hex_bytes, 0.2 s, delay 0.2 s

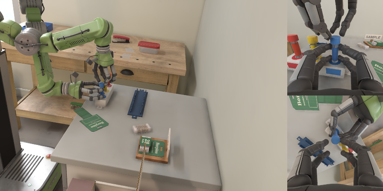R -122 554 1075, 8 99 7, -73 1 68, 31, tips 18 -24 146, 18 23 147, -18 23 146, -18 -23 146. L -136 611 1062, 100 0 2, 2 0 -100, 11, tips 18 13 146, 18 -14 146, -18 -14 146, -18 14 147. Base. Camera 679, 6 50 87, 99 -11 0

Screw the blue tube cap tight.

81585681576D7F6276C12800800800800800800800800800800800800800800800800800800FFF800800800800800800800800800800800800800800800
